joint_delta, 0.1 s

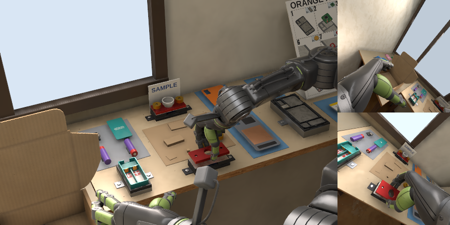R joints 91 12 -88 98 55 -101 101, 496 6 49, -1 -1 -100, 94 -33 0, 39, tips 15 19 124, 24 73 125, 7 73 125, -10 43 56, -22 42 51. L joints -18 54 94 142 89 -90 88, 275 405 289, 76 -53 -38, -60 -79 -9, 96, tips 15 12 123, 21 -106 124, 4 -106 125, -13 -107 122, -28 -104 102. Torso joints 272. Base. Camera -271 795 900, 63 -54 -56, -67 -74 -4

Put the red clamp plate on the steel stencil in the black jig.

R500500500500500500500485t502515497i500493499m500493498r500500500l501499501 B500500500
